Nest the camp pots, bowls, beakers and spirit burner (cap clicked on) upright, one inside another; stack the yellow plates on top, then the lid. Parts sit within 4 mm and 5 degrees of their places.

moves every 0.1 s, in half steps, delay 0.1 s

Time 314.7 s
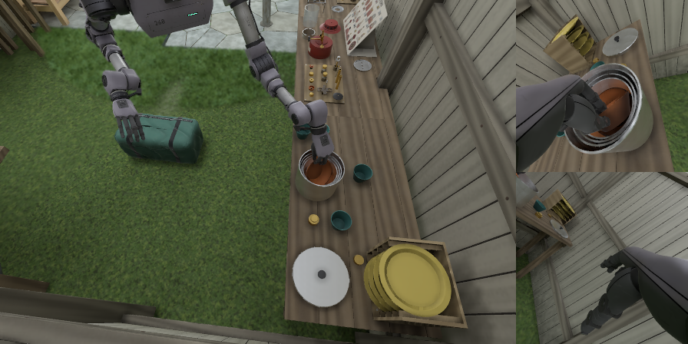C559 R375694412504583445558453434096t515488623i526606624m505606625r484606622l460602603e323656525 L558728402498600505459495591002t515461625i521445626m505444625r488457556l472459550e500674486

Lt500503500i500498500m500497500
Li500497499
Lm500499500
Li500499500m500501500
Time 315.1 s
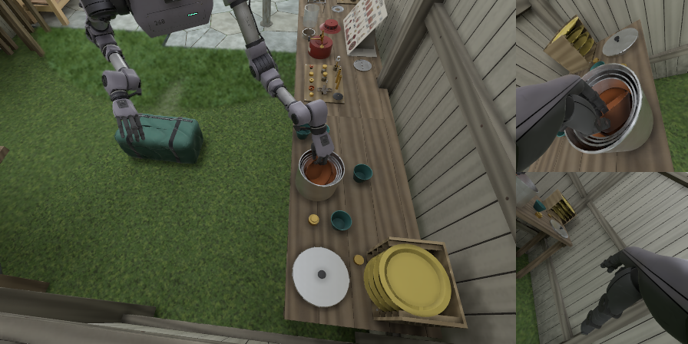C559 R375694412504583445558453434096t515488623i526605624m505606625r484606622l460602603e323656525 L558728402498600505459495591007t514465625i521443625m505441625r488457556l472459550e500674486

Li500499501
L502500498t500503500i500496500m500498500r500502504l500502504
L503498493m500497500r500501505l500501504
L504482491m500497500r500500506l500501504
L504466489t501500500i500499500r500501506l500501505
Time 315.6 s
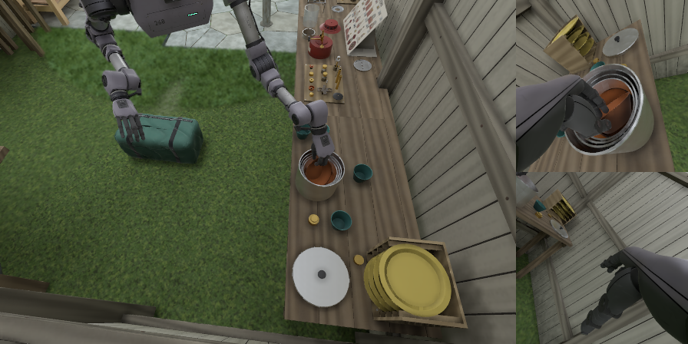C559 R375694412504583445558453434096t515488623i526605624m505606625r484606622l460602603e323656525 L558727401498600505459495591013t514467625i522439626m505440625r488458561l473461554e501674485

L507464486t501503500i500497500m500496501
L509472484t500506500i501494500m500493501r500501503l500501503
L506486489m500494500l500501502
Lr500500501
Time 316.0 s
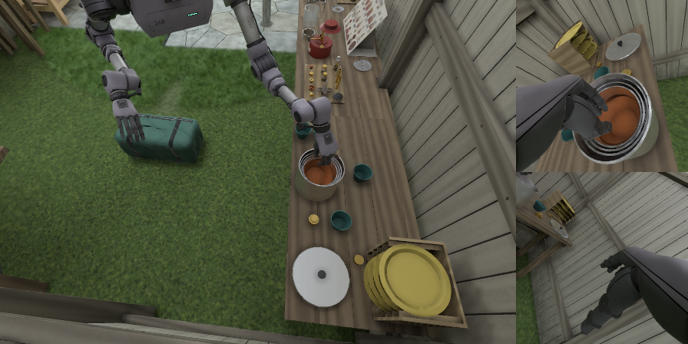C559 R375694412504583444558453434096t515488623i526606624m505606625r484606622l460602603e323656525 L560721398498600505459495591024t515472625i522433626m505433626r489460565l473462559e502672482

L498500500
hold
L500498502t500501500
L498492519t500504500i500496500m500496500
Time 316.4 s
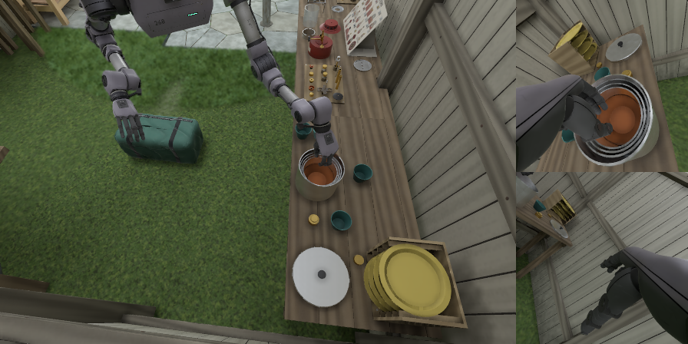C559 R375694412504583445558453434096t515488623i526606624m505606625r484606622l460602603e323656525 L559720398498600505459495591026t515473625i522432626m505433625r489460566l473463560e502672482

L496486540t500508500i501493500m500493500
L494482567498500500500t500510500i501490500m500490500
L493480583t500511500i501490500m500489500
L492488596498500500500t500511500i501489500m500489500
